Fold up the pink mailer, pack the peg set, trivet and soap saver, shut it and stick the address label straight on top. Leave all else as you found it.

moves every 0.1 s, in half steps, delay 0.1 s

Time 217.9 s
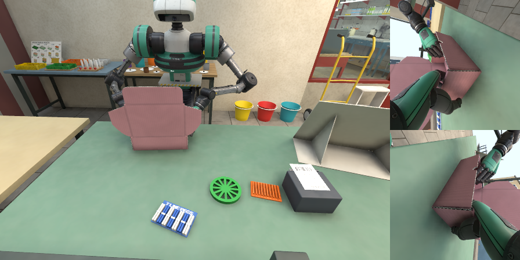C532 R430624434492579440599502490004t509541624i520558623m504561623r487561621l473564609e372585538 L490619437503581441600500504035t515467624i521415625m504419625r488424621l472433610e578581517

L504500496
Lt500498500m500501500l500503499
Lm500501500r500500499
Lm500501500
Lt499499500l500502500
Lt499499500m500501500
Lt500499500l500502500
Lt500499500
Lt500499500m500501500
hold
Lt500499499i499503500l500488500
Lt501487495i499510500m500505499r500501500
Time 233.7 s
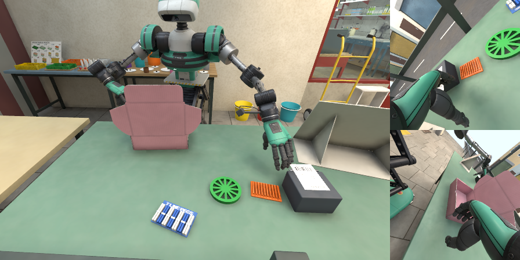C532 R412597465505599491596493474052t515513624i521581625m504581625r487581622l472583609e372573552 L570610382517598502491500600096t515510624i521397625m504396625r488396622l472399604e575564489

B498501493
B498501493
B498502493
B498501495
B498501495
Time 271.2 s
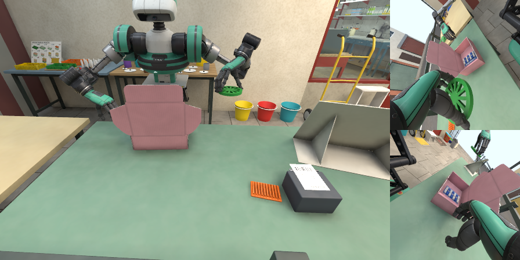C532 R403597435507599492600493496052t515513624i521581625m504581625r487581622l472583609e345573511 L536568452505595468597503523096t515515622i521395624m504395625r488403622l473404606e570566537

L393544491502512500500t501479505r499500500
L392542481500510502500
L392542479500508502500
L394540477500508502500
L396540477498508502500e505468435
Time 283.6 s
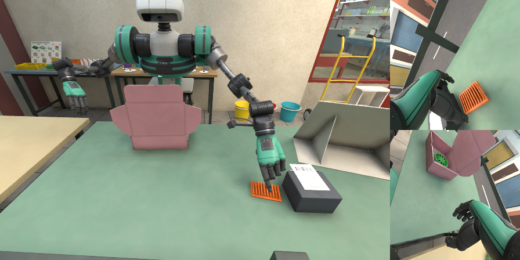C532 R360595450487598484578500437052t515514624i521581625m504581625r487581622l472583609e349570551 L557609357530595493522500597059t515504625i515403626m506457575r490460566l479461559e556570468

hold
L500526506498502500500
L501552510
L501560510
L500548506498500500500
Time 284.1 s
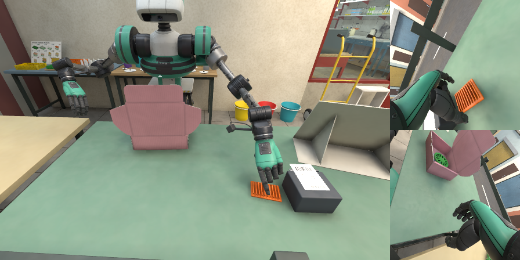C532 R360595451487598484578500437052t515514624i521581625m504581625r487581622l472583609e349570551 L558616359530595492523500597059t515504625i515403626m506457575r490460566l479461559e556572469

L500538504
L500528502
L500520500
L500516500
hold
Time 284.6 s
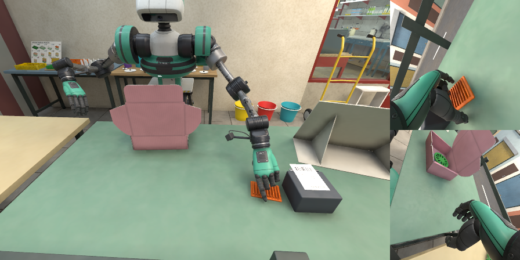C532 R360595451487598484578500437052t515514624i521581625m504581625r487581622l472583609e349570551 L558624359530595492523501597059t515504625i515403626m506457575r490460566l479461559e554574471

L500504500
L500500500
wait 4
L500498500
hold
hold
L500502500
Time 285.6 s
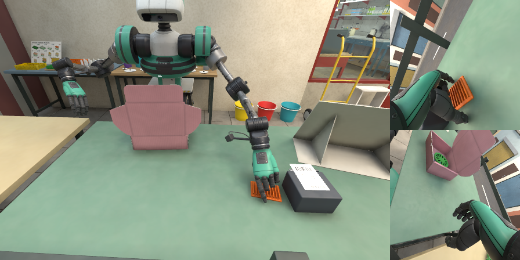C532 R360595451487598484578500437052t515514624i521581625m504581625r487581622l472583609e349570551 L557625359530595492523501597059t515504625i515403626m506457575r490460566l479461559e554575470

L500506500
hold
hold
L502494500t500498500i500502500
L504488500t500492500i500508500
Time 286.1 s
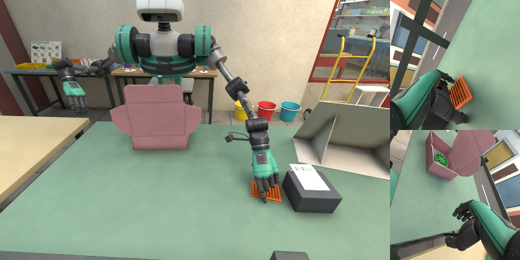C532 R360595451487598484578500437052t515514624i521581625m504581625r487581622l472583609e349570551 L557625359530595492523501597059t515504625i515403626m506457575r490460566l479461559e554575470

L504484500t500489500i500511500
L504490500t500489500i500511500
L504494500t500490500i500509500
Lt500496500i500504500m500500499r500500499
Lt500501500i500501500r500500499
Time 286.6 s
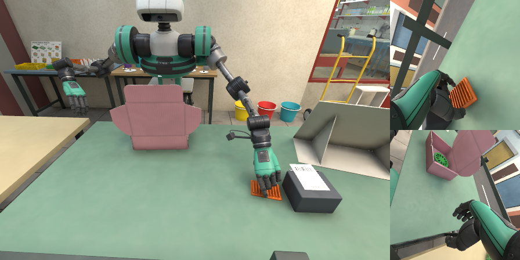C532 R360595451487598484578500437052t515514624i521581625m504581625r487581622l472583609e349570551 L558623359530595492523501597036t515489625i515418626m506457575r490460566l479461559e554574470

Lt500502500i500501500r500499500
Lt500494499i500508499m500500499r500500499
L500500500t500499500i500501500m500500501r500500501
Lt500498500i500502500m500500501
Lt500498500i500498500
L500504500
L500506500t500497500
L500506500
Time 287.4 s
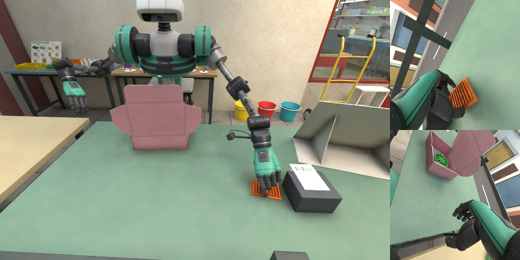C532 R360595451487598484578500437052t515514624i521581625m504581625r487581622l472583609e349570551 L558623359530595492523501597035t515488624i515419625m506457574r490460566l479461559e554574470

L500506500
hold
Lt501497500i500501500
hold
Li500502500
Lt501496500i500503500r500500499
Lt501489499i501510499m500500498r500500498l500500499
L500500500t502483498i502517498m500500497r500500497l500500497
Lt502480497i502519497m500500497r500500497l501500497
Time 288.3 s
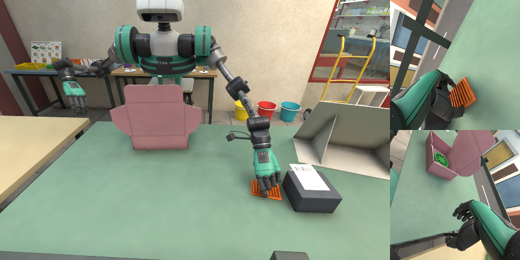C532 R360595451487598484578500437052t515514624i521581625m504581625r487581622l472583609e349570551 L558624359530595492523501597033t514486624i515420625m506457573r490460565l479461559e554574470

Lt502480497i502520497m500500497r500500497
Lt502480497m500500497r500500497l501499498
Lm500500497r500500497l500500498
Lm500500497r500500497l500500498
Lm500500497r500500497l500500498
L502502500
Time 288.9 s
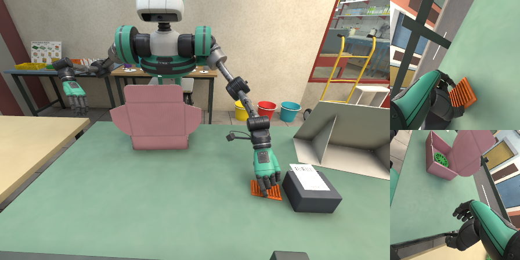C532 R360595451487598484578500437052t515514624i521581625m504581625r487581622l472583609e349570551 L558624359530595492523501597032t514486624i515420625m506457568r490460560l479460554e554574470

Lm500500497r500499498l500499498
hold
hold
L500496500m500499499r499499499l500499499
L500490500
L500476500
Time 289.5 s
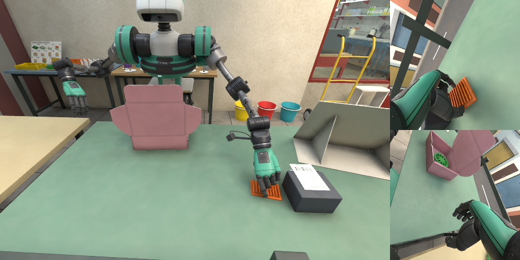C532 R360595451487598484578500437052t515514624i521581625m504581625r487581622l472583609e349570551 L558624359530595492523501597032t514486624i515420625m506456564r490459557l478459551e554574470

L500462500i502519497m500499499r500498499
L500448500
L498442500
L498458500
L500482500
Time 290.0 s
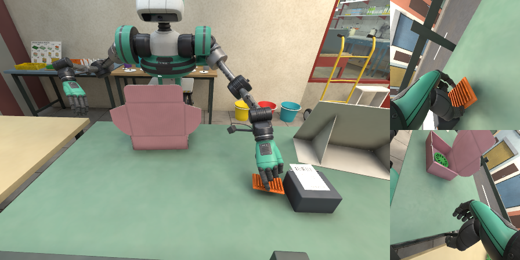C532 R360595451487598484578500437052t515514624i521581625m504581625r487581622l472583609e349570551 L558614359530595491523501597033t515486624i515420625m506455562r490457556l478458551e556572470

hold
hold
B499500500
B491499500
B476496500
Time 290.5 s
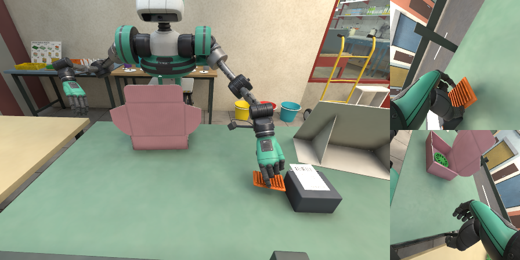C532 R360596451487598484578500437052t515514624i521581625m504581625r487581622l472583609e349570551 L558612359530595492523501597033t515486624i515420625m506455562r490457556l478458551e557571470

B461494500
B454493499
B458494499
B470495500
hold
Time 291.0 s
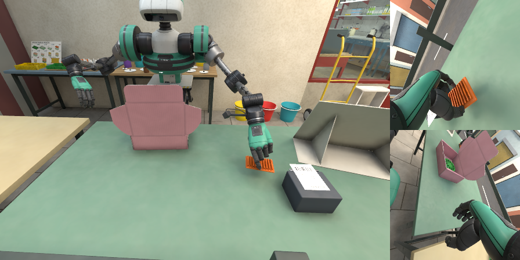C532 R359595472487598483578500437052t515514624i521581625m504581625r487581622l472583609e347570569 L556610380530595491523502597033t515486624i515420625m506455562r490457556l478458551e555571488

hold
hold
hold
hold
hold
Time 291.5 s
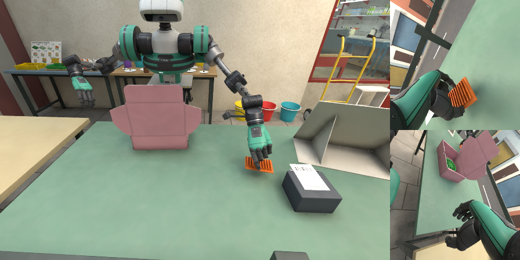C532 R359596471487598484578500437052t515514624i521581625m504581625r487581622l472583609e347570572 L557612380530595492523501597033t515486624i515420625m506455562r490457556l478458551e555571491

L500500500
hold
hold
hold
L481482540500510500500
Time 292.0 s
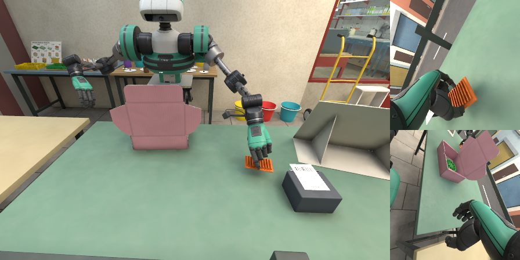C532 R359596472487598484578500437052t515514624i521581625m504581625r487581622l472583609e347570572 L557612380530595492523501597033t515486624i515420625m506455562r490457556l478458551e555571491

L460466577500520500500
L450458600500526500500
L450458600502528500500
L452460600502528502500
L449460598502526502500
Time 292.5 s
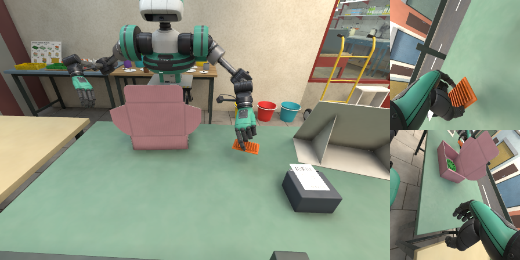C532 R359595472487598484578500437052t515514624i521581625m504581625r487581622l472583609e347570572 L547603400529595486541502591033t515486624i515420625m506455562r490457556l478458551e566573506

L450460600502526502500
L450460600504526500500
L450460600504528500500
L449460598502528502500e531464558
L443460597502528502500e518480553
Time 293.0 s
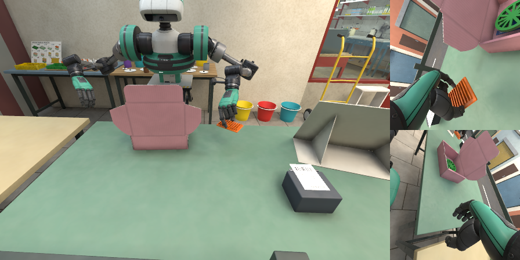C532 R359595472487598484578500437052t515514624i521581625m504581625r487581622l472583609e347570572 L535593425525595480560501580033t515486624i515420625m506455562r490457556l478458551e579564523

L437464591504530502500
L422472576502534500500
L408484557502536500500
L398496530502538500500
L394508506502536502500e486502429
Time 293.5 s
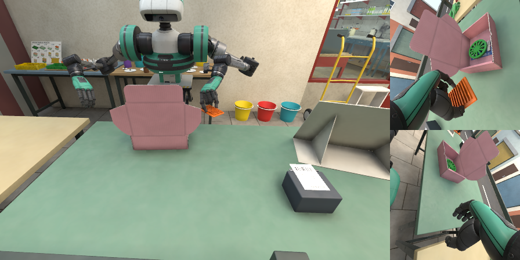C532 R359595472487598484578500437052t515514624i521581625m504581625r487581622l472583609e347570572 L515586444518595474580501560033t515486624i515420625m506455562r490457556l478458551e581561531

L393516490502536502500e460548419
L388518483502536502500e435574415
L386518481500536502500
L386518481500536502500
L386520483500536502500
